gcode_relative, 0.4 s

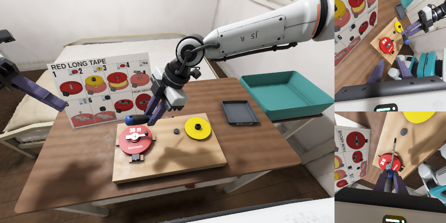R 438 10 971, -1 46 -89, -94 -30 -14, 26. L 470 272 1043, -24 -67 -71, -47 -55 68, 46. Base. Head -8 50. Camera 146 -11 1349, 64 -9 -77, -14 -99 0

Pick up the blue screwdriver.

T1 G91 G1 X12.1 Y12.2 Z0.3 A5.9 B-0.9 C-15.5 S0.0
T2 G91 G1 X0.7 Y-3.2 Z-0.1
